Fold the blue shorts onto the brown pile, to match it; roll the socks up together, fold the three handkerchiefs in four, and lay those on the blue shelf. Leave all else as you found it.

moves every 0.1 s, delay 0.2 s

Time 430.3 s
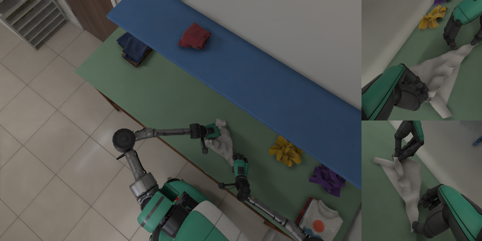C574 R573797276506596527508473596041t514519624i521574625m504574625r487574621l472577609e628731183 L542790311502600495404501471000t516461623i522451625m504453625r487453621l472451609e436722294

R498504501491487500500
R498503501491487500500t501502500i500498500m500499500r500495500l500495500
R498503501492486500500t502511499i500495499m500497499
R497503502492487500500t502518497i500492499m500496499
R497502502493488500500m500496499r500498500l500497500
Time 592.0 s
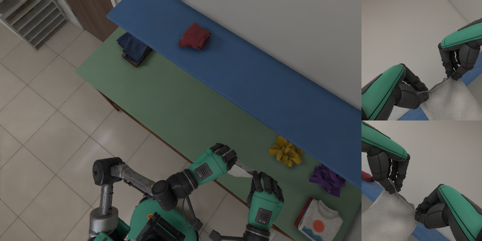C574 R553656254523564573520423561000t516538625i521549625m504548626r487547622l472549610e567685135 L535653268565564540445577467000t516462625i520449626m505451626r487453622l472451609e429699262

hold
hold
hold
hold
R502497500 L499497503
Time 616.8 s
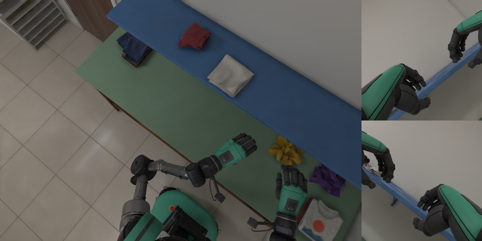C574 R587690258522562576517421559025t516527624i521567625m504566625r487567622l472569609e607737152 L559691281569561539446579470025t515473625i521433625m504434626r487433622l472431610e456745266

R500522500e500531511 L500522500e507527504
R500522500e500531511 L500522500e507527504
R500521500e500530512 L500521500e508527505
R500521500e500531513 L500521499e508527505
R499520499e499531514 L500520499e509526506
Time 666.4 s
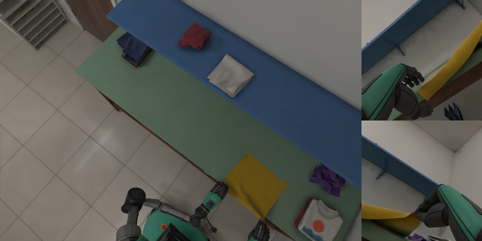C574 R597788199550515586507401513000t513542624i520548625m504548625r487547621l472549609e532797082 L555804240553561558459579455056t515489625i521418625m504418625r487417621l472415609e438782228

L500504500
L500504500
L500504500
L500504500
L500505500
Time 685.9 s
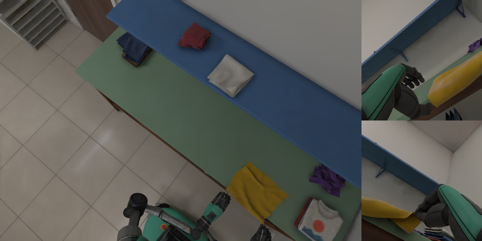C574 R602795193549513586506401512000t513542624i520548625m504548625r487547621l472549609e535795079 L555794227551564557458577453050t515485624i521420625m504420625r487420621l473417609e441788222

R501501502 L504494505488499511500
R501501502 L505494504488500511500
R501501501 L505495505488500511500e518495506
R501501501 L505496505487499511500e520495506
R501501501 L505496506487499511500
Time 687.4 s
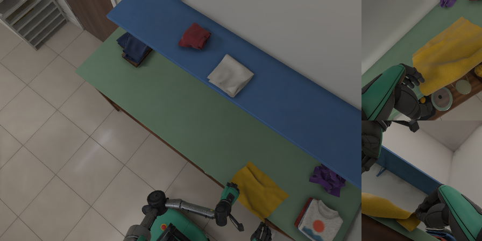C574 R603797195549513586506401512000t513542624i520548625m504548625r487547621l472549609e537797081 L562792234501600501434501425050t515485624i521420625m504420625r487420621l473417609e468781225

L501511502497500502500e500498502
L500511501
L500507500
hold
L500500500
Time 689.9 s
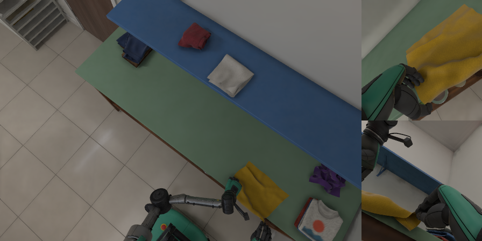C574 R603797196549513586506401512000t513542624i520548625m504548625r487547621l472549609e537797082 L566798239493599491435489425050t515486624i520420625m504421625r487420621l473417609e472777227

hold
Lm499496501
hold
Li500495500
Li501496500
hold
L500503503m500496501
L501503504
L502503504i500497500
L502503505
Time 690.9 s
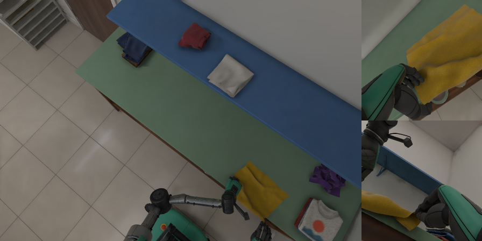C574 R603797196549513586506401512000t513542624i520548625m504548625r487547621l472549609e537797082 L566798239493599492435489425051t515486624i521419626m504420626r487420621l473417609e472777228

L502503505
L502503505
L501503504
L501503504
Lm499495500
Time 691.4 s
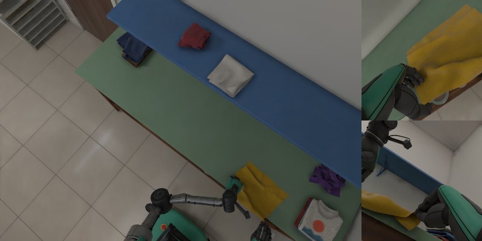C574 R603797196549513586506401512000t513542624i520548625m504548625r487547621l472549609e537797082 L567798241493599491435489425050t515486624i521420626m504421625r487420621l473417609e473776228

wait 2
Li500496500
Lm500497501
hold
L499502501
L499502500m500498501
L498502500
L498502499
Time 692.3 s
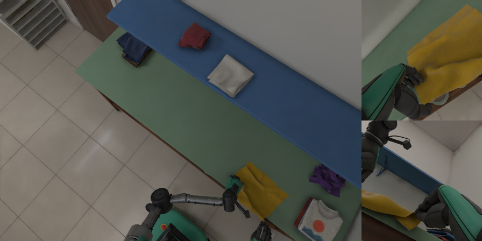C574 R603797196549513586506401512000t513542624i520548625m504548625r487547621l472549609e537797082 L567798241493599491435489425052t515486624i521419625m504419625r487420621l473417609e473776228

L498502499i500499500m500499501
L498502499m500500501
L498502499i500502500m500501501
Li500503500m500502500
Lm500503500
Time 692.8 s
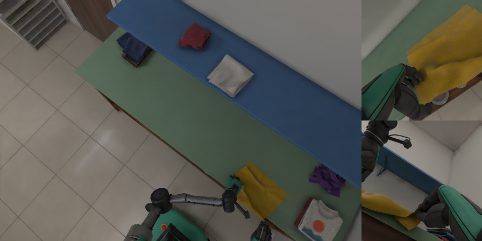C574 R603797196549513586506401512000t513542624i520548625m504548625r487547621l472549609e537797082 L566798241493599492435489425053t515486624i521417625m504417626r487420621l473417609e473776228

Lm500504500
Lm500505500
L499500500
L499498500m500505499e500494505
L500494500m500504499e500491508
L500490501m500501500e501490508
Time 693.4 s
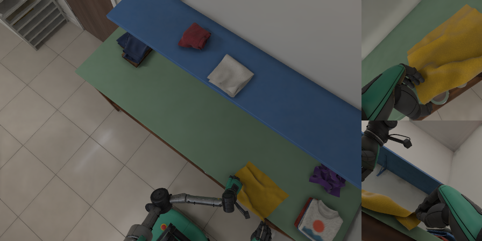C574 R603797196549513586506401512000t513542624i520548625m504548625r487547621l472549609e537797082 L566798241493599492435489425051t515486624i521420625m504419626r487420621l473417609e472776228

L500491500m500499500e502493505
L500491500m500498500
L500494500
L500495500
hold
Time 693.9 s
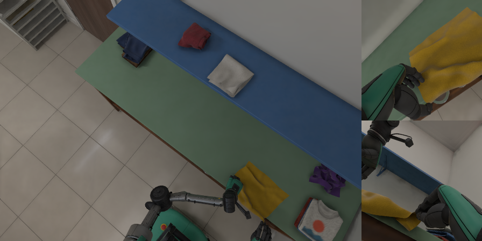C574 R603797196549513586506401512000t513542624i520548625m504548625r487547621l472549609e537797082 L566794241492599491435488425050t515486624i521420625m504421625r487420621l473417609e473773231

hold
hold
L498499498502500498500t500504500i500497500m500497500r500496500l500498501
R499500499500500501500 L496497494505500495500t500509500i500491500m500491500r500491500l500494501
R499499498 L492496490509501492500t500509500i500491500m500491500r500491500l501495500
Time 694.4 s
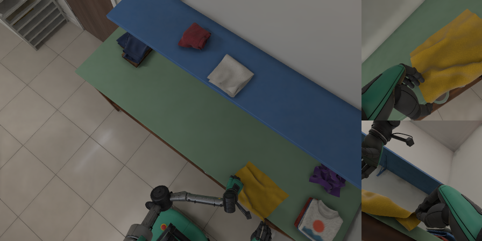C574 R603797196549513586506401512000t513542624i520548625m504548625r487547621l472549609e537797082 L566793241493599491435488425050t515486624i521420625m504421625r487420621l473417609e473772231

R499498497 L490495488512501490500
R499498497 L490496488513501489500t500503500l500497499
R498499498 L491497488513501489500m500499500
R499499498 L491499488513501489500
R499498498499501500500 L491500488513500489500
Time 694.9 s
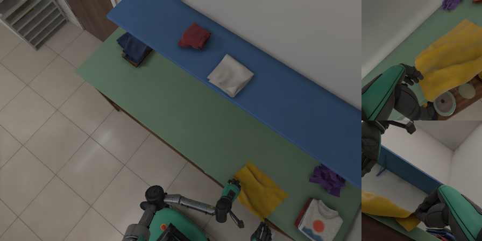C574 R603797195549514586507401512000t513542624i520548625m504548625r487547621l472549609e536796081 L563791237509599510434513426069t515495624i521411626m504411625r487411621l473412609e462778231

R499498497 L491501489513500489500
R498498497500500500500 L492502489512501488500e479506498
R499498497 L492503489512501488500e479505498
R499498498 L492504489513500489500e481505496
R499498498 L492505490513500489500e482506494
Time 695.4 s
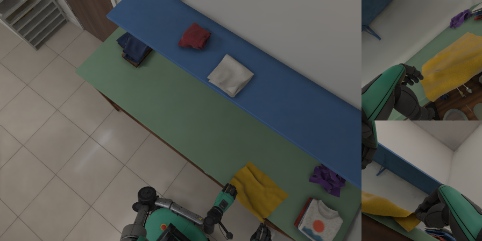C574 R602796194549514586507401512000t513542624i520548625m504548625r487547621l472549609e535796079 L559791232529590532439543433070t515496624i521411626m504411625r487411621l472408608e451782230

R498498497 L493506491513500488500e483506494
R498498497 L493506491512501488500
R499497498 L494506492512501489500
R499498498 L495506493513500489500
R499498497 L496507495513500488500
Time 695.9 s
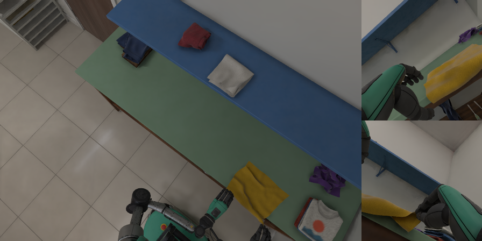C574 R602795192549514586507401512000t513542624i520548625m504548625r487547621l472549609e534795078 L556793228545575549450566445070t515496624i521411626m504411625r487411621l472408608e444784227

R498498497 L496508496513500488500
R498498497 L497508497513500488500
R498498498 L498509498513500489500e502503497
R499497498 L499509499513500489500e505502498
R499498498 L499510499513500488500
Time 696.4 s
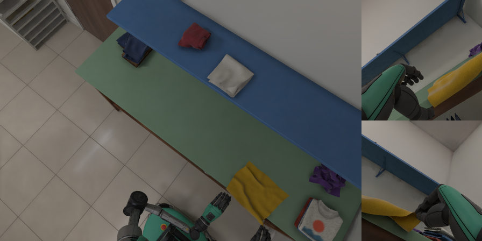C574 R601794191549514586507401512000t513542624i520548625m504548625r487547621l472549609e534795077 L554795226559551563466586463070t515496624i521411626m504411625r487411621l472408608e440787224

R498498497 L499512498512500488500
R498498497 L499513498512500488500
R498497497 L500514499513500488500
R498497497 L500515500513500489500
L500515500513500489500
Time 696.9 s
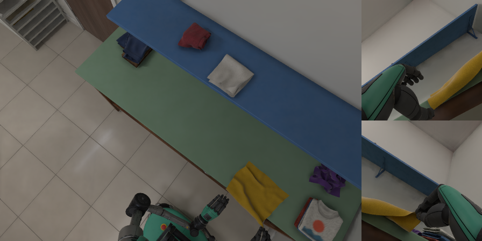C574 R600793190549514586507401512000t513542624i520548625m504548625r487547621l472549609e533794076 L554800226567522571485598484070t515496624i521411626m504411625r487411621l472408608e443789221

R499498498 L500513500511500490500
R499498498 L500512500510500491500
R499498498 L500509500507500493500
L500507500505500495500
R499499499
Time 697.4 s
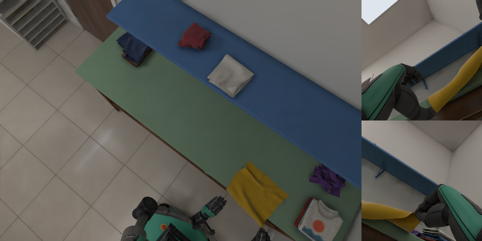C574 R599792189549515586507401512000t513542624i520548625m504548625r487547621l472549609e532793074 L554806226568493573505600505070t515496624i521411626m504411625r487411621l472408608e452792216

hold
hold
hold
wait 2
L503500502
L506500504
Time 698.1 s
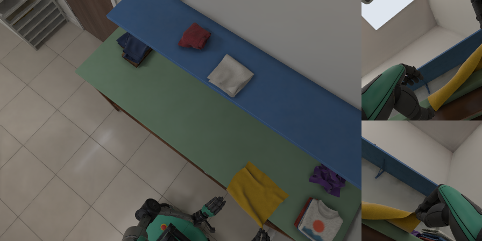C574 R599792188549514586507401512000t513542624i520548625m504548625r487547621l472549609e532793074 L554807225568486572509599510070t515496624i521411626m504411625r487411621l472408608e455793214

L510500507
L512500509500499500500
L512500511
L512500511
L512499512
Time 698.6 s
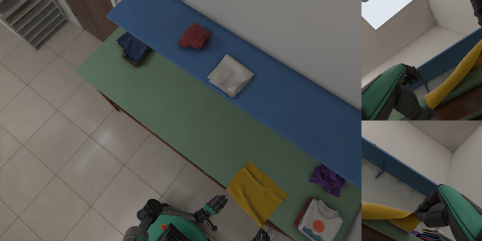C574 R599792188549514586507401512000t513542624i520548625m504548625r487547621l472549609e532793074 L558807228567486573509599510070t515496624i521411626m504411625r487411621l472408608e459792213

L511499512
L509500511
L508500509
L507499507
L505499505
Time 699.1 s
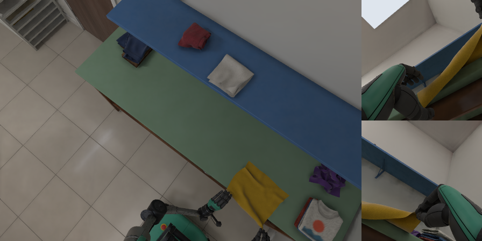C574 R599792188549514586507401512000t513542624i520548625m504548625r487547621l472549609e532793074 L564807235567486573510599510070t515496624i521411626m504411625r487411621l472408608e465791213

L502500503
L500500501
hold
hold
L500498500
L500496500
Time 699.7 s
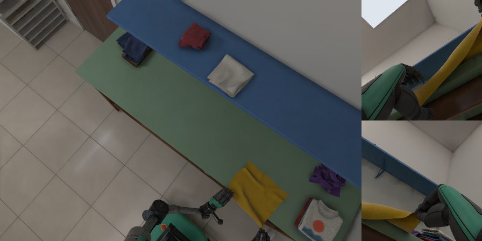C574 R599792188549514586507401512000t513542624i520548625m504548625r487547621l472549609e532793074 L566807236567486573509599510070t515496624i521411626m504411625r487411621l472408608e466791213

L500494500
L499494499501500500500
L499494498
L498496497
L497496496
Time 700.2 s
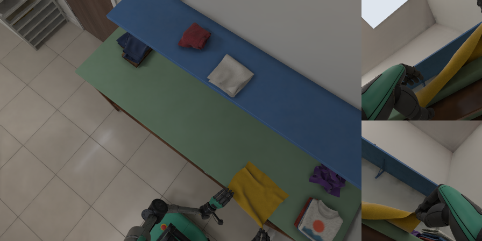C574 R599792188549514586507401512000t513542624i520548625m504548625r487547621l472549609e532793074 L565805236567486573509599510070t515496624i521411626m504411625r487411621l472408608e465791214

L495497494
L495497494
L496497494
L497496495
L496496495
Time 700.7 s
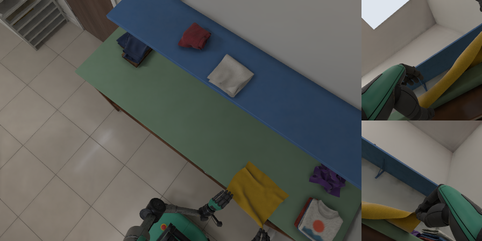C574 R599792188549514586507401512000t513542624i520548625m504548625r487547621l472549609e532793074 L563803233567486573509599510070t515496624i521411626m504411625r487411621l472408608e462791215

L496495496
L497494496
L498494496e498497505
L498494497
L498494498
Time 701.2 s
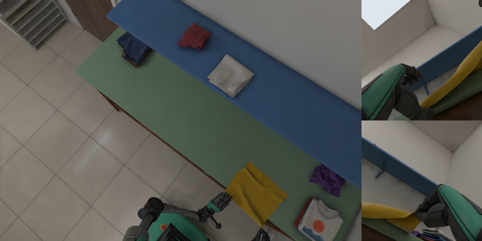C574 R599792188549514586507401512000t513542624i520548625m504548625r487547621l472549609e532793074 L562801231567486573509599510070t515496624i521411626m504411625r487411621l472408608e460790216

L498494498
L498494498
L499494498
L499495499
hold
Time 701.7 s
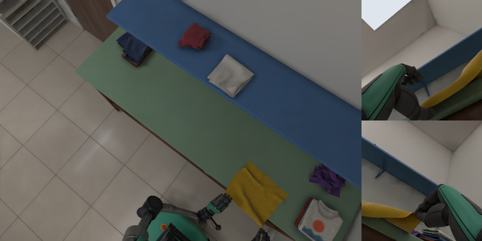C574 R599792188549514586507401512000t513542624i520548625m504548625r487547621l472549609e532793074 L561798230567486573509599510070t515496624i521411626m504411625r487411621l472408608e458790218

L500498500
hold
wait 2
L500501500t500494500i500505500m500505500r500506500l500505501
hold
L500502500t500494500m500505500r500506500l500505500
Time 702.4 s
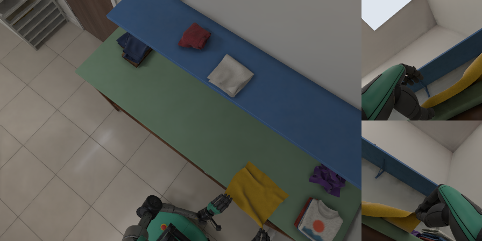C574 R599792188549514586507401512000t513542624i520548625m504548625r487547621l472549609e532793074 L561797230567486573509599511070t515496624i521411626m504411625r487411621l472408608e458790218

L500502501t500495500i500505500m500505500r500505500l500504500
L500502501t500495500i500505500m500505500r500505500l500504500
L500502501t500496500i500505500m500505500r500505500l500505500
L500502500t500496500i500505500m500505500r500505500l500505500
L500502500t500496500i500505500m500505500r500505500l500504500
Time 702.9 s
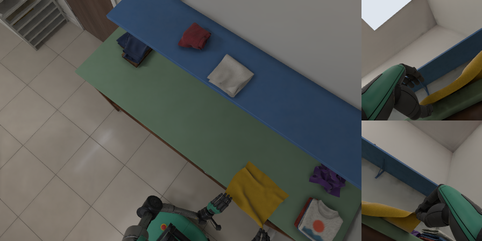C574 R599792188549514586507401512000t513542624i520548625m504548625r487547621l472549609e532793074 L561798230567486573509599511054t515488624i521419626m504419625r487420621l472417609e458790218

L501502500500501500500t500496500i500505500m500505500r500505500l500505500
L501502501t500496500i500506500m500505500r500505500l500505500
L501502501t500496500i500505500m500505500r500505500l500505500
L500502501t500496500i500506500m500505500r500505500l500505500
L500502500t500496500i500506500m500505500r500504500l500505500
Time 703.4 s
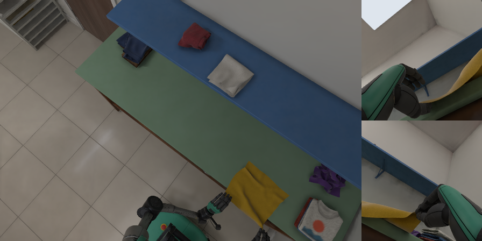C574 R599792188549514586507401512000t513542624i520548625m504548625r487547621l472549609e532793074 L561799231568486572509599511040t515482624i521427626m504427625r487427621l472425609e459790218

L500502500t500496500i500506500m500505500r500504500l500505500
L500502500t500496500i500506500m500505500r500504500l500505500
L500502501t500496500i500506500m500505500r500504500l500505500
Lt500496500i500506500m500505500r500504500l500505500
L501502501t500496500i500506500m500505500r500504500l500505500
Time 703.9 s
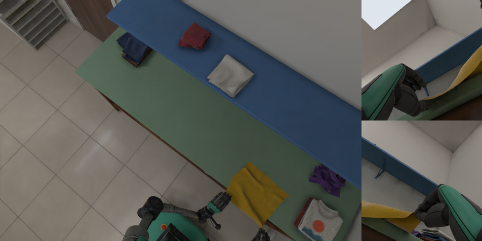C574 R599792188549514586507401512000t513542624i520548625m504548625r487547621l472549609e532793074 L561800231568486572509599511026t515476624i521436626m504434625r487434621l472432609e459790217

Lt500495500i500506500m500505500r500504500l500505500
L500502501t500495500i500506500m500505500r500504500l500506500
L500502500t500495500i500507500m500505500r500505500l500506500
L500502500t500495500i500507499m500505500r500505500l501506500
L500502500t500495500i500507498m500505500r500505500l501506500
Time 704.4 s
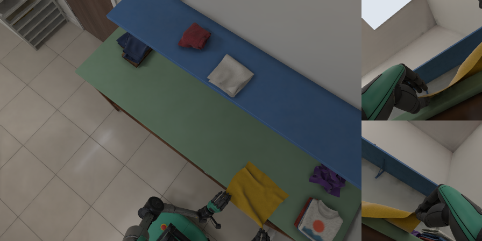C574 R599792188549514586507401512000t513542624i520548625m504548625r487547621l472549609e532793074 L562801231568486572509599511011t515469624i521445626m504442625r487441621l472441609e460790217

L500502501t499495500m500505500r500505500l500506500
Lt499495500i500502499m500505500r500505500l500505500
Lt500493500m500505500r500505500
Lt500493499r500505500
Lt501491499
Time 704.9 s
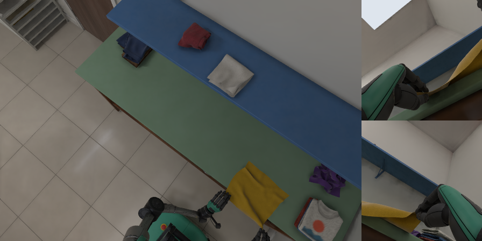C574 R599792188549514586507401512000t513542624i520548625m504548625r487547621l472549609e532793074 L562802232568486572509599511000t514464625i522451625m504450626r487449622l472451610e460790216

Lt501492497i499502499m500503498
Lt502485495i499506498m500505497
Lt502479492i498510496m501507496
Lt502479492
hold
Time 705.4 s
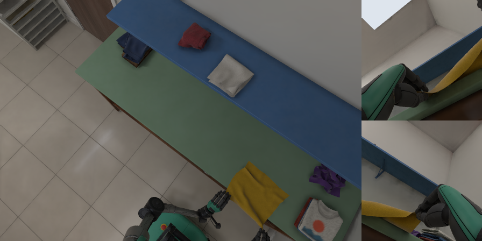C574 R599792188549514586507401512000t513542624i520548625m504548625r487547621l472549609e532793074 L562802232568486572509599510000t515461625i521450625m503451626r487453622l472451609e460790216

hold
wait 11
R502497502 L500494500498500501500
R504494504 L500488501496500503500
R506489506499500501500 L499480502494500505500
R506486508498501501500 L498475502493500507500
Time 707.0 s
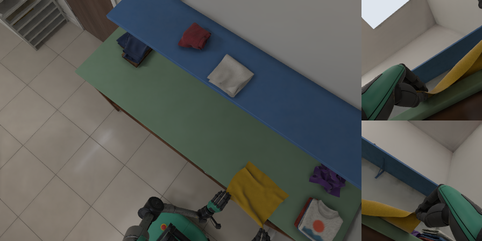C574 R600791189549514586507401512000t513542624i520548625m504548625r487547621l472549609e532793075 L562800232568489573508599508000t514460625i520450625m504451626r487453622l472451609e458790218

R507484509497501501500 L498472502492500507500
R506483509497501502500 L499472503492500507500
R507481510495501503500 L500472504492500507500
R507479510494501503500 L500472505492500507500
R506478511494501504500 L501473507492501507500e490490512
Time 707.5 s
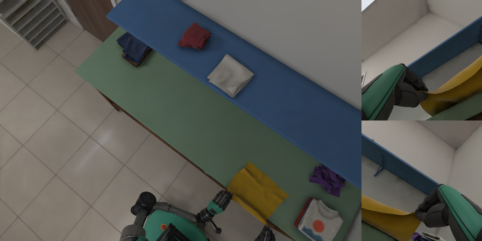C574 R603783194550521584511402518000t513542624i520548625m504548625r487547621l472549609e534795077 L561788233568509573495600493000t515460625i520450625m504451626r487453622l472451609e449787224

R505477511494501504500 L501473508492501508500e492489513
R505476511493502504500 L502473510492500508500
R504475511493502504500 L502474510492500508500
R504475511493501504500 L503473512492501507500
R504475510493501504500 L503474512492501507500
